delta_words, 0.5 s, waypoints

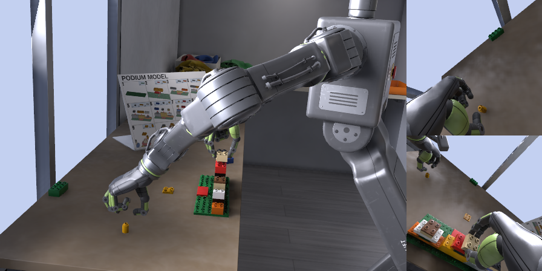R 82 418 1306, 0 100 -1, -100 0 9, 26, tips 15 26 124, 24 67 125, 6 68 125, -10 43 56, -22 42 51. L -154 509 1047, 0 100 1, 100 0 -9, 17, tips 17 -24 107, 17 -70 107, 6 -43 74, -10 -40 66, -21 -39 60. Base. Camera 1293, 2 27 96, 100 -6 0

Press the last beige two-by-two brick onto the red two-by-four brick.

R left 1 down 8 tipaway 0 close 15t502519495i498489497m499492497r500499500l501499501 L close 1t500500500i500500500m500500500r500500500l500500500
